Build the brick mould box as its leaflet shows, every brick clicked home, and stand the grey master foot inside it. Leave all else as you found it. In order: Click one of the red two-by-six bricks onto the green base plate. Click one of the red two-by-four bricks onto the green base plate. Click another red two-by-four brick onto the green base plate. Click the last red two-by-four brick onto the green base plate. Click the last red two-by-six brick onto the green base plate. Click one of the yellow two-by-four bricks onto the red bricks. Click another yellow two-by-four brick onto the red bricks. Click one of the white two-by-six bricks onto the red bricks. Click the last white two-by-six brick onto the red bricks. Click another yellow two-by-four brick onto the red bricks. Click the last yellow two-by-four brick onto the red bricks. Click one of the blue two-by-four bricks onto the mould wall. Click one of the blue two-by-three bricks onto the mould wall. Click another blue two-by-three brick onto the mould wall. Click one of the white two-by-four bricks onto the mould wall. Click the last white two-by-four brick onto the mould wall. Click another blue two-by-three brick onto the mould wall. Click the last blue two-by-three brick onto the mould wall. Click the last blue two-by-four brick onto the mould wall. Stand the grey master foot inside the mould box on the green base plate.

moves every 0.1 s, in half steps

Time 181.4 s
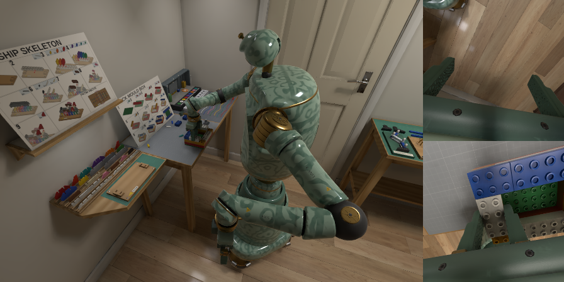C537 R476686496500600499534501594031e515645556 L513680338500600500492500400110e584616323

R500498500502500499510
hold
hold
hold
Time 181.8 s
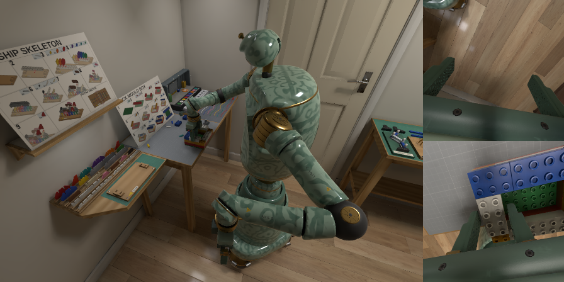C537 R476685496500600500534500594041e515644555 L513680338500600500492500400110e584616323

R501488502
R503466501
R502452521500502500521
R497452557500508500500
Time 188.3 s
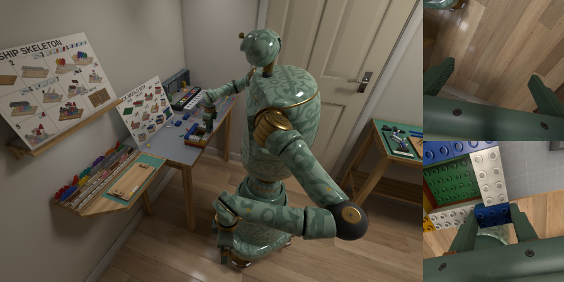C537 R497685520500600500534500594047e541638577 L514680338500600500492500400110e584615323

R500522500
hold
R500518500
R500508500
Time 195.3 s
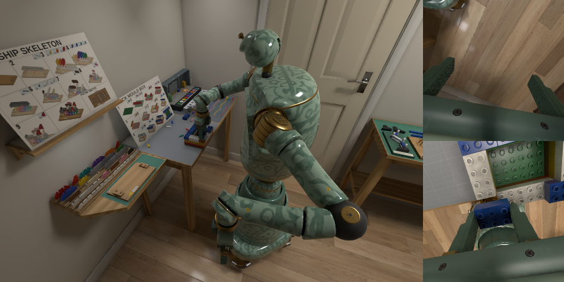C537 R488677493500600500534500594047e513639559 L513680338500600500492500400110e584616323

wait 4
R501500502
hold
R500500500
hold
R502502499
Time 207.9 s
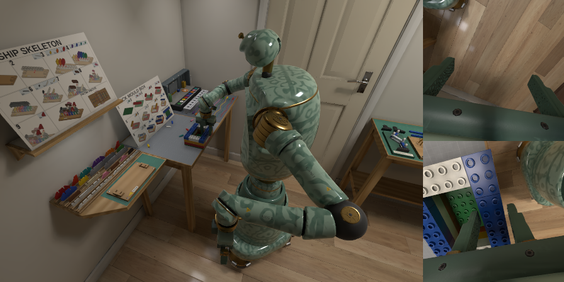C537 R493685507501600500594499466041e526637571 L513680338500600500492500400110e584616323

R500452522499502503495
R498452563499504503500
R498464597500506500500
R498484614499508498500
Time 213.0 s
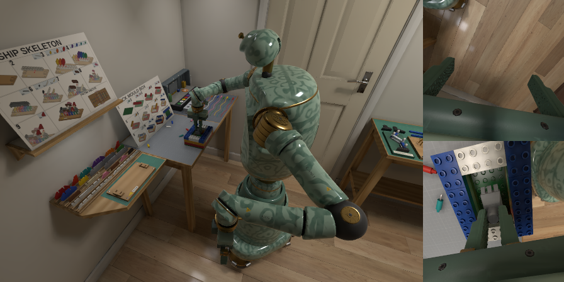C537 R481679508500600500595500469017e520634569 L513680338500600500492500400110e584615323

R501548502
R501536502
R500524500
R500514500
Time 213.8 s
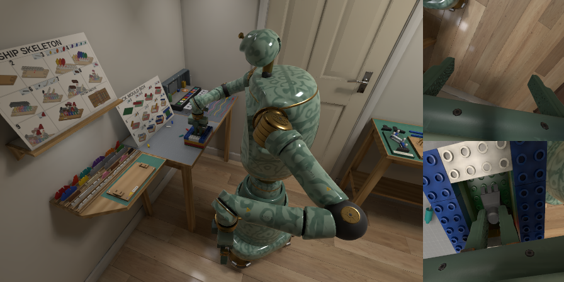C537 R481689508500600500595500469017e524640567 L513680338500600500492500400110e584615323

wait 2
R500502500
R500506500
R500498500
hold
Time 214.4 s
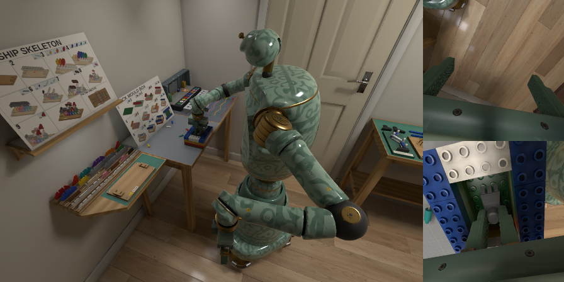C537 R481689508500600500595500469017e524640567 L514680338500600500492500400110e584615323

hold
hold
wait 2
R500500500502498499511
R500496500
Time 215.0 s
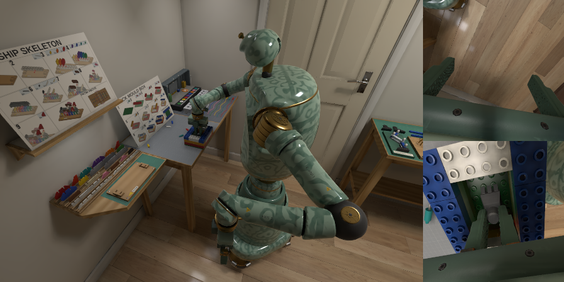C537 R481689508500600500595500470017e523640567 L513680338500600500492500400110e584615323

R500478500
R503454501
R501422502
R504400507
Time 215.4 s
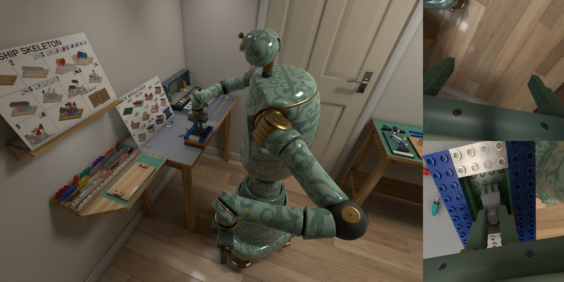C537 R481682508500600500595500470017e520633569 L513680338500600500492500400110e584615323

R515408535
R526430567500502500540
R537456593500502500540e577458562
R542480604499500498540
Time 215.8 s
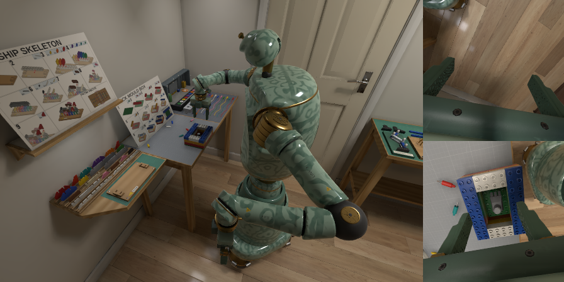C537 R485664519499600500595501469067e528621580 L513680338500600500492500400110e584616323

R541492602499500498540
R536492592502500499514
R525494570
R516496546
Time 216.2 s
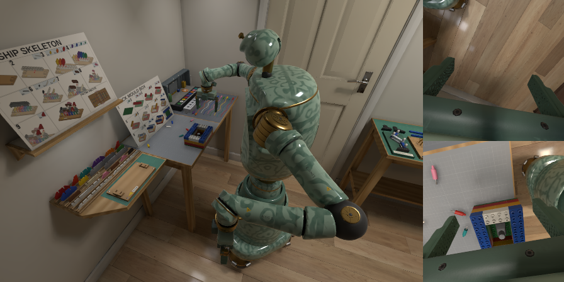C537 R493662541500600500595500469110e547612589 L514680338500600500492500400110e584616323

R508498521
hold
hold
hold
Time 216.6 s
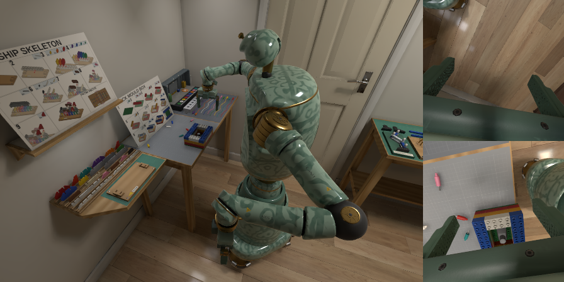C537 R494662543500600500595500469110e550610589 L513680338500600500492500400110e584616323

hold
hold
hold
hold
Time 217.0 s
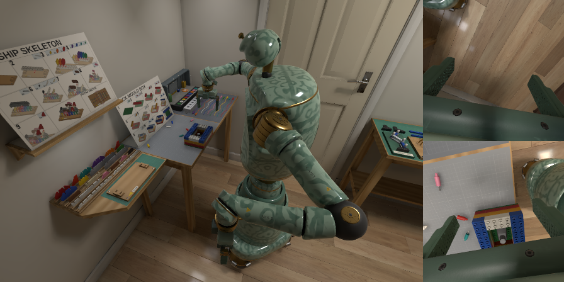C537 R494662543500600500595500469110e550610589 L513680338500600500492500400110e584616323

hold
hold
hold
hold
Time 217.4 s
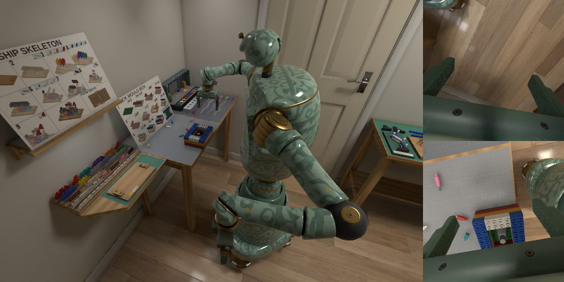C537 R494662543500600500595500469110e550610589 L513680338500600500492500400110e584616323

done
